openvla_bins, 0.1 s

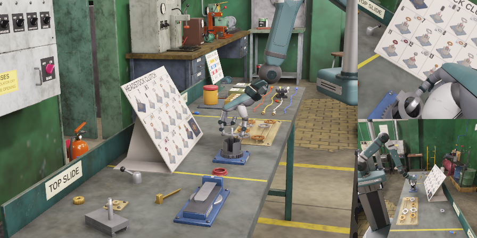R 182 46 1626, -5 100 2, -95 -6 31, 30, tips 15 15 124, 15 78 125, 6 44 70. Base. Camera 543, -2 -97 -25

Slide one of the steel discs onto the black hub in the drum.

128 131 128 131 124 126 40 128 130 128 129 126 128 128 128 128 128 128 128
